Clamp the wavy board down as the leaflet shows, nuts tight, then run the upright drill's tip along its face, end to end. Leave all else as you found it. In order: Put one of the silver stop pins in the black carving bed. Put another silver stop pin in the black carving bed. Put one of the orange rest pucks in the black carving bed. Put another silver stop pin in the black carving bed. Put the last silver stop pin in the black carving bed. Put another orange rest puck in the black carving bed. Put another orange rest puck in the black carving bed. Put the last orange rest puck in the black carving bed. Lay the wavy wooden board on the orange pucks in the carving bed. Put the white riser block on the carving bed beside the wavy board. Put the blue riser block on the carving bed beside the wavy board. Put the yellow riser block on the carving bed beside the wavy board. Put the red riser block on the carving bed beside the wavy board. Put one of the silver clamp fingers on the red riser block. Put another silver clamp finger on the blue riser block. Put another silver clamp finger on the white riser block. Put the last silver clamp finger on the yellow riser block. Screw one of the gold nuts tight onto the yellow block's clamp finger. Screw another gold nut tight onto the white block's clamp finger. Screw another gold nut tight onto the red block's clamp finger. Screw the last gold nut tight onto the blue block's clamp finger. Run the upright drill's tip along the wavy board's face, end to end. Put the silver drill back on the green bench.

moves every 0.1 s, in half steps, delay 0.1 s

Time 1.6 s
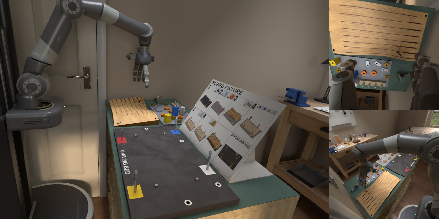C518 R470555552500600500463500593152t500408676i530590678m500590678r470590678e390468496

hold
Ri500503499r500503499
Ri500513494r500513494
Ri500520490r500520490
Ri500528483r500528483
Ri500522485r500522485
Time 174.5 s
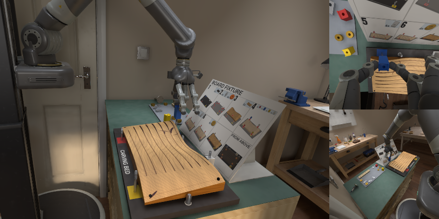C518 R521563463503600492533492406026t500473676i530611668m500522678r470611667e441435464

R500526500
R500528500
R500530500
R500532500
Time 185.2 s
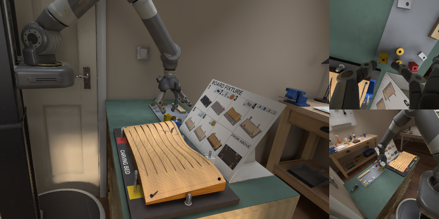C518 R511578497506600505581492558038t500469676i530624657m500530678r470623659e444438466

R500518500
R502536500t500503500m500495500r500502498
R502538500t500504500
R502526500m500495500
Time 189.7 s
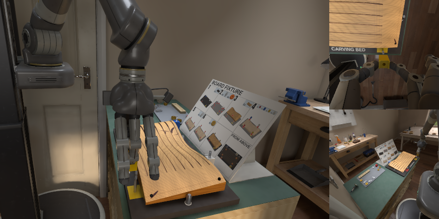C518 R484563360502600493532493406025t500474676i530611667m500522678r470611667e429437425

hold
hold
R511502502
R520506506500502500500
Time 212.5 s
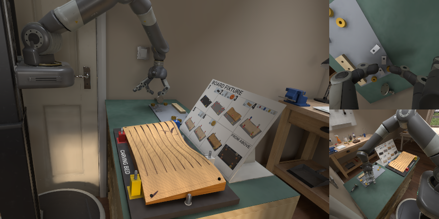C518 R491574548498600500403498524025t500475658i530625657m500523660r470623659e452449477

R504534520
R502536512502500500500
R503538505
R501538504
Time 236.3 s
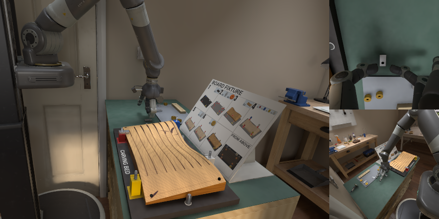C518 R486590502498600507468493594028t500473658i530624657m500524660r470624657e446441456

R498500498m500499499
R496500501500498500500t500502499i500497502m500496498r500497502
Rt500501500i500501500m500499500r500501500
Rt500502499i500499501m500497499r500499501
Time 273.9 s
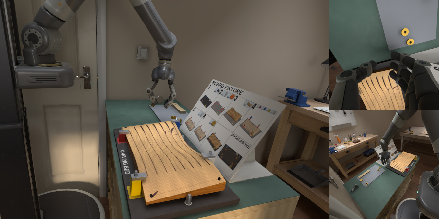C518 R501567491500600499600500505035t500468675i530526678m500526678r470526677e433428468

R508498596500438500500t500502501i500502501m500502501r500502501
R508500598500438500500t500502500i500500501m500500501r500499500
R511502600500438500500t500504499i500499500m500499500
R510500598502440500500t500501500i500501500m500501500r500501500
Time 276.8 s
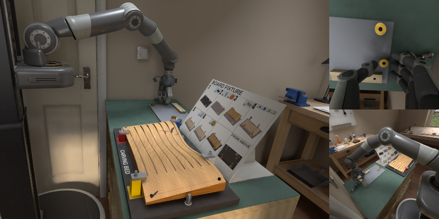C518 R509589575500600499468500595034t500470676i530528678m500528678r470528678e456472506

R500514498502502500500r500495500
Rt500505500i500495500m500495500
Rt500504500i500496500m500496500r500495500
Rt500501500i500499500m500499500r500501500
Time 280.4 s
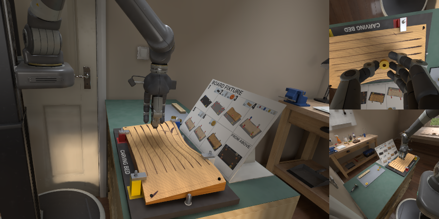C518 R496566423500600500486500599024t500476676i530520678m500523679r470520678e422431425

R489500378498504500500
R489500380498504500500e484524450
R489500380498504498500
R489500378498506498500
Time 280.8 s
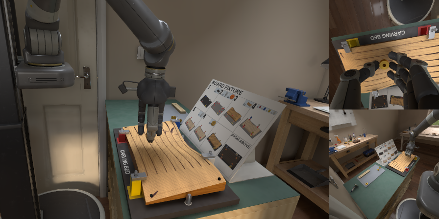C518 R494566392500600500489500599024t500476676i530520678m500523679r470520678e418436414

R489500380500506500500
R490502386500504500500
R491514410
R494524442498502500500
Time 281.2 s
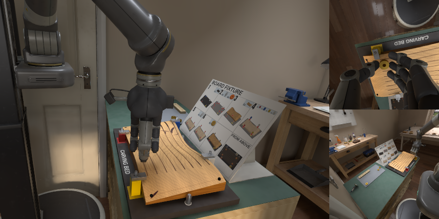C518 R491566367500600501493499600024t500476676i530519678m500523679r470520678e416444404

R498518472
R501506494
hold
hold
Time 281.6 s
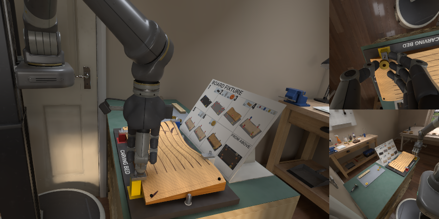C518 R491570361499600500493500600024t500476676i530519678m500523679r470520678e417448400

hold
hold
hold
R490502500
R482506500
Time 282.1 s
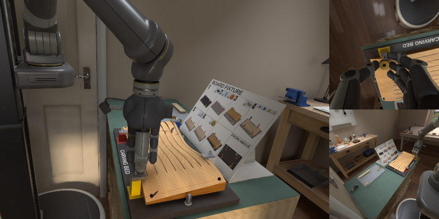C518 R491570361500600500493500600024t500476676i530519678m500523679r470520678e417448401

R482508500
R490508500
R498510500
R502510500
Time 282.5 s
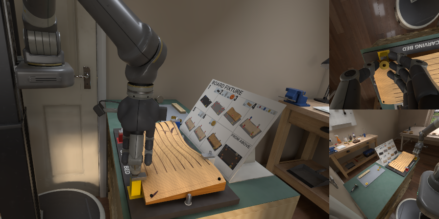C518 R488571361500600500494500600024t500476676i530519678m500523679r470520678e416447400

R502508500i500499500m500494498
R500508500
R500512500
R500512500
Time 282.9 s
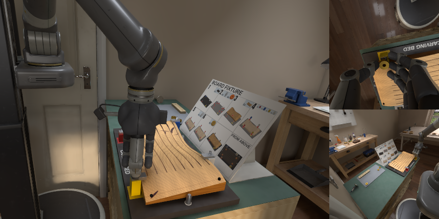C518 R488574361500600500494500600024t500475676i530519678m500523679r470520678e416449400

hold
R500500500500500498500
hold
hold
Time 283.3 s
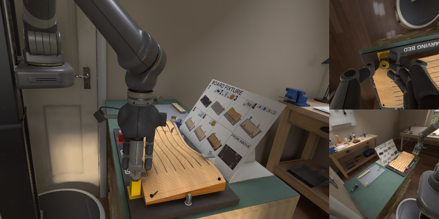C518 R488575361500600500494500600024t500475676i530519678m500523678r470520678e416449399

hold
R500500500500544500500t500506498i500498499m500493498r500498499
R500500500500588500500t500510497i500497499m500491497r500496499
R500500502500606500500i500496499
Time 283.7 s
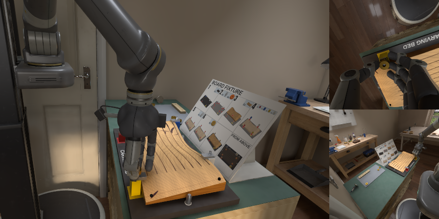C518 R488575361500600500516500599023t500476675i530518677m500523678r470519677e417449400

R500500502500608500500r500497499e518492519
R500500502500608500500m500491497
R500500502500610500500t500508498
R501500504500610500500t500506498i500501500r500501500
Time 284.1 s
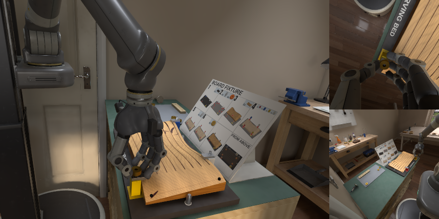C518 R488575361500600500577500563022t500477675i530515676m500523678r470516677e421447405

R501500504500608500500
R500500502500608500500m500492498
R502500502500608500500t500505499
R503500504500610500500
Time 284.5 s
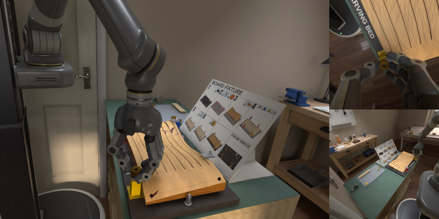C518 R488575361500600500597500474022t500477675i530516677m500522678r470517677e427446411

R503500504500610500500
R502500502500608500500
R502500502500608500500i500501500
R500500502500608500500m500493498r500501501e521504524
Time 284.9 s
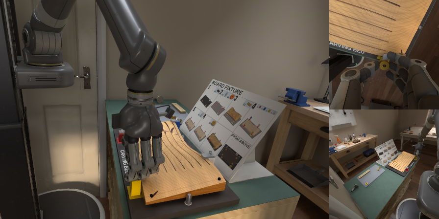C518 R488575361500600500546500411023t500476676i530516677m500522678r470517677e433446417

R502500502500608500500t500504499i500501501
R500502502500608500500m500493498
R500502502500608500500
R500500502500610500500t500503499i500501500m500494498r500501500
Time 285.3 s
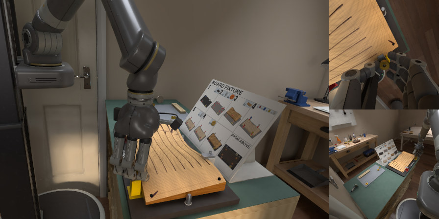C518 R488575361500600500465500406023t500477676i530517677m500523679r470518678e439447423

R502500502500610500500t500502499
R502502502500608500500t500501499
R500502502500608500500m500494498
R500502500500608500500t500502499m500492498e526518527
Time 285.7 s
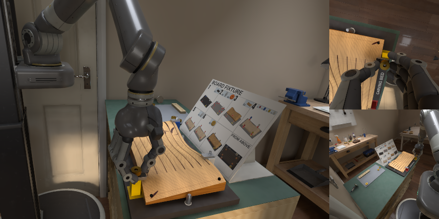C518 R488575361500600500407500464024t500477676i530518677m500524679r470519678e445450430

R500502502500604500500t500503499i500499500m500493498r500499500
R500500502500568500500t500501500i500499500m500497500r500499500
Rt500499500i500501500m500501500r500501500
Rt500498500i500503500m500502500r500503500
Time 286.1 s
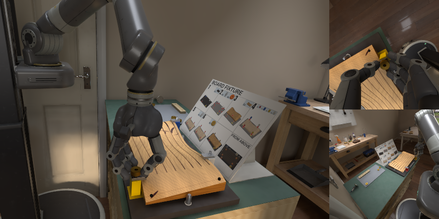C518 R488575361500600500403500524024t500477676i530517677m500524679r470518678e450453436

Rt500496500i500504500m500503499r500505500
R500500500500500500500t500495500i500505500m500504500r500505500
hold
Rt500498500i500505500m500501500r500503500
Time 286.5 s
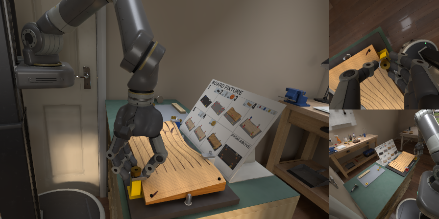C518 R489575361500600500403501524032t500473676i530522677m500528679r470523678e450453436

Rt500499500r500503500
Ri500503500m500499499
R500500500500494500500
R500500500500456500500
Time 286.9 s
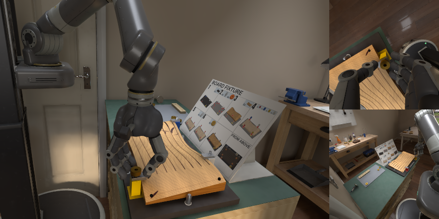C518 R488575361500600500403500524033t500471676i530526677m500528678r470526678e450453436

R500500502500410500500
R498500500500390500500
R498498500500386500500
R498498502500384500500
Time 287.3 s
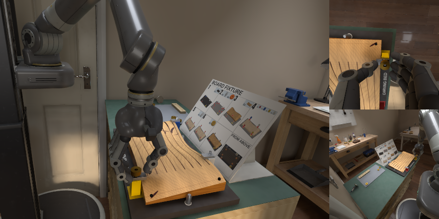C518 R488575361500600500409500458033t500471676i530526677m500528678r470527678e446451432

R500498502500384500500
R498500500500386500500e468488462
R500500500500386500500m500499500
R498500500500386500500
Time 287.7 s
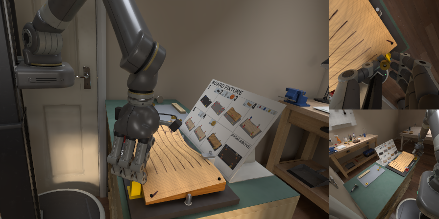C518 R488575361500600500475500403033t500471676i530526677m500528678r470527678e440447424

R500500500500386500500
R500498500500386500500
R498498500500386500500
R498500500500386500500
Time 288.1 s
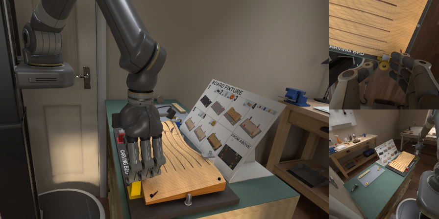C518 R488575361500600500559499419032t500471676i530526677m500527678r470527678e433446418

R500500500500386500500
R500500498500386502500e470504463
R500500498500390502500
R500500498502392500500
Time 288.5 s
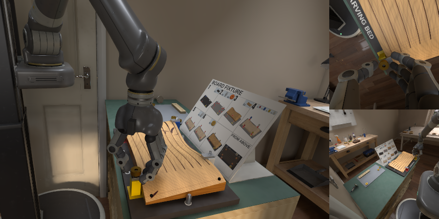C518 R488575361500600500600500494032t500471676i530526677m500527678r470527678e427446411

R500500500502390500500
R498500500500390500500
R498502500500392500500
R500502502500392500500
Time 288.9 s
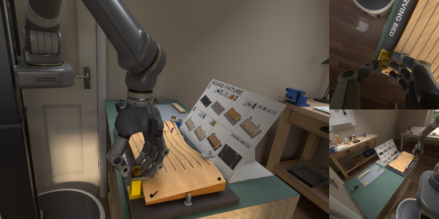C518 R488575361500600500571500570032t500471676i530526677m500527678r470527678e422447405

R502500502500394500500
R500500502500396500500t500505500i500496500m500495500r500496500
R498502500500396500500
R500502500500410500500
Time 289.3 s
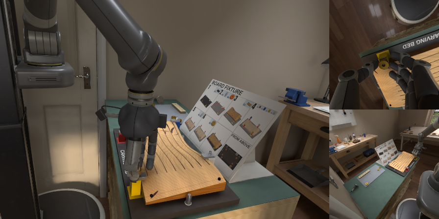C518 R488575361500600500498500600028t500473676i530525677m500525678r470525678e417449400

R502500502500450500500t500501500i500501500m500501500r500500501
R500500502500498500500t500504499i500499500m500498500r500499500
R500500502500552500500t500508497i500498499m500496498r500497499e503498505
R500500502500590500500t500511496i500496499m500494498r500495498
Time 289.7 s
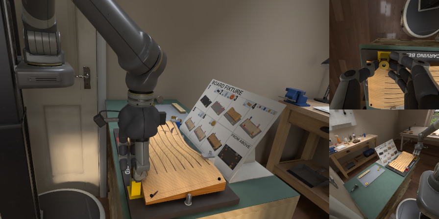C518 R488576361500600500475500597025t500475676i530523677m500523678r470523678e416450398

R500498502500604500500
R500498502500606500500t500511497i500496500m500494499
R499498504500608500500t500510497r500498500
R501498504500610500500
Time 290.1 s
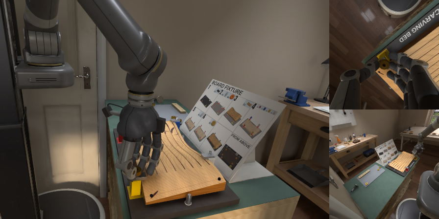C518 R488576361500600500541500591023t500477675i530519677m500523678r470519676e419449401

R503498504500610500500t500510497m500492498r500498500
R503498505500612500500
R503498505500612500500
R503498504500610500500t500509497m500493498
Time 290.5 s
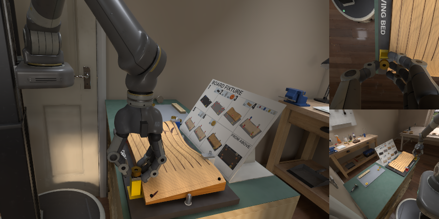C518 R488576361500600500598500520023t500477676i530517677m500523678r470517676e424447407

R505498503500612500500t500508497i500501500m500494498r500501500
R505498503500614498500e524496526
R505498503500616498500t500507498r500502501
R504498501500616500500
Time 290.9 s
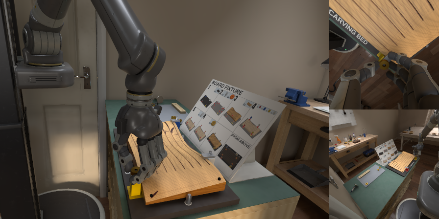C518 R488576361500600500579500439023t500476676i530518677m500523678r470518676e430446413

R504498501500616500500t500508497
R504498501500616500500
R504498499500616500500
R504498499498616500500t500508498r500499500e527508529
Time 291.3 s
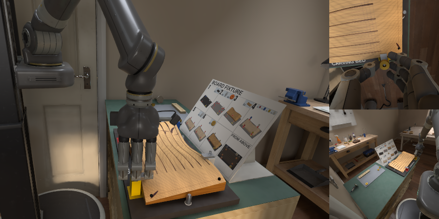C518 R488576361500600501504501400023t500477675i530518677m500523678r470519677e436446420

R504498499498618500500i500499500
R502498500500618500500m500492499
R502498498500616500500m500492498
R500498498500616500500t500506498m500492498
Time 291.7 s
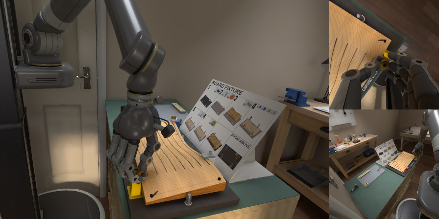C518 R488576362500600501425500434023t500478676i530518677m500524679r470518677e442448427

R500498498498614500500t500505498i500501500m500493498
R500498500498614500500t500504499m500494499r500501500
R500498500500588500500t500502499m500497499
R498498500500542500500t500501500i500499500m500499500r500499500
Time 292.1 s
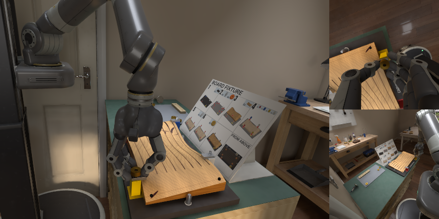C518 R488576362500600500401500514023t500477676i530518677m500524679r470518677e449453435

R498498500500510500500t500499500i500501500m500501500r500501500
Rt500498500i500503500m500503500r500503500
Rt500497499i500504500m500504499r500505500
Rt500496499i500506500m500504499r500506500
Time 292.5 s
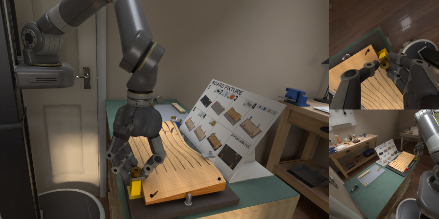C518 R488575361500600500403500524026t500475676i530519677m500525679r470519677e451454436

R500500500t500496500i500505501m500501500r500505501
Ri500505501r500504501
Rm500499500
hold
Rr500501500
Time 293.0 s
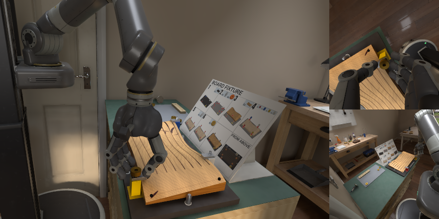C518 R488575361500600500403500524033t500471676i530526678m500527678r470526678e451454436

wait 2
R500500500500452500500
R500500500500402500500e471478467
R498498498500386500500
R500498498500384500500
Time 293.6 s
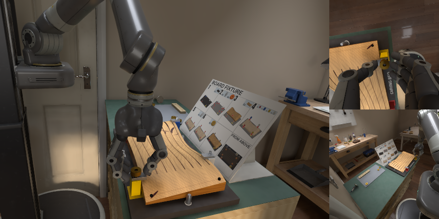C518 R488576362500600500401500488033t500471676i530527678m500527678r470527678e448451433

R500500500500384500500
R502498500500386498500
R500500500500386500500
R500500500500386500500
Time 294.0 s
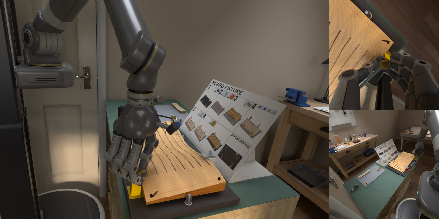C518 R488575361500600500456500410033t500471676i530527678m500527678r470527678e441448426

R502500500502386500500
R500500500502384500500e466494462
R500500500500384500500
R500498500500386500500
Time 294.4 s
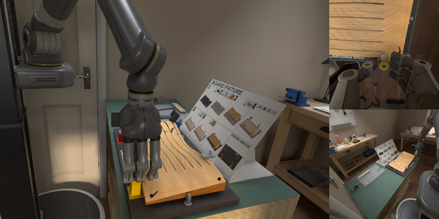C518 R488576361500600500542500409033t500471676i530527678m500527678r470527678e435446418

R500498502500386500500
R500500502500386500500
R500500500500388500500
R500500500500390500500
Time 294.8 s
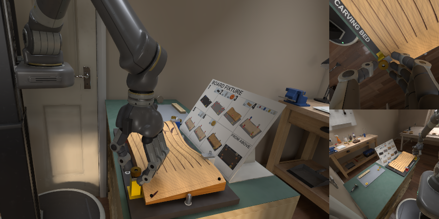C518 R488575361500600500597500475033t500471676i530527678m500527678r470527678e429446412

R500500502500390500500
R498500502500390500500e471506469
R498500500500392500500
R498500500500392500500
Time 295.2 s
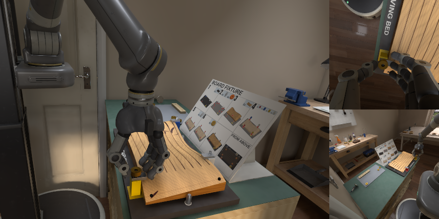C518 R488575362500600500588500547033t500471676i530527678m500527678r470527678e423447406

R500500502500392500500
R500500502500394500500
R500500500500396500500t500505500i500496500m500495500r500495500
R498502500500396500500
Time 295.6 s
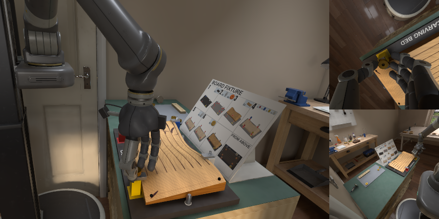C518 R488575362500600500516500599033t500471676i530527678m500527678r470527678e418448401

R498502500500412500500t500505500i500496500m500495500r500495500
R500500500500454500500t500501500i500501501m500499500r500500499
R502498502500504500500t500504498i500500499m500499499r500499499
R500500502500558500500t500508497i500498499m500497498r500498499
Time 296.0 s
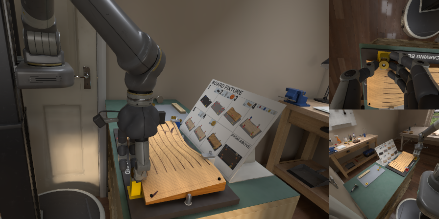C518 R488576361500600500467500594025t500474676i530524678m500523678r470522678e415450397

R500500502500592500500t500511496i500495498m500495498r500495499e515494513
R500498500500604500500r500496499
R498498502502608500500t500511496m500494498r500497499
R499498504502608500500t500510497i500498500r500498500
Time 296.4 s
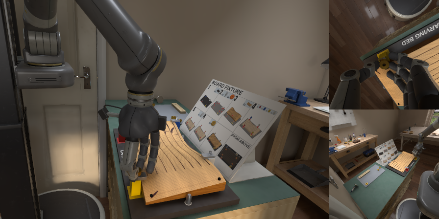C518 R488576361500600500533500594023t500476675i530520676m500523678r470518676e418449400

R501498504500610500500
R501498504500612502500
R501498506500612502500t500510497i500499500m500492499r500499500
R503498505500610500500
